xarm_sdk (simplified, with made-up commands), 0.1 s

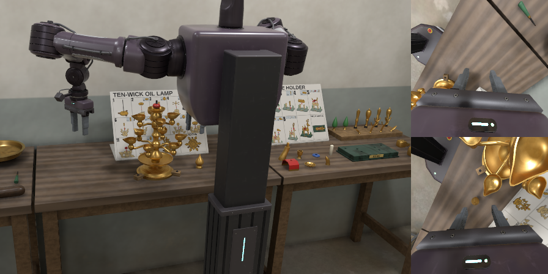R 418 -34 953, -5 6 -100, 79 62 0, 56. L 432 416 973, 0 0 -100, 83 56 0, 48. Base. Camera -1130 516 1536, 87 -34 -35, -34 -94 6
right.set_servo_cartesian([418.4, -33.6, 953.0, -179.9, -4.8, 128.3])
right.set_gripper_position(429)
left.set_servo_cartesian([431.9, 415.8, 973.4, -179.8, -0.1, 123.9])
left.set_gripper_position(372)
base.move(0.0, 0.0, 0.0)

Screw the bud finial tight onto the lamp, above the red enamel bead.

right.set_servo_cartesian([415.5, -52.8, 902.4, -179.9, -1.4, 133.3])
left.set_servo_cartesian([431.6, 415.8, 973.5, -179.8, -0.1, 123.9])
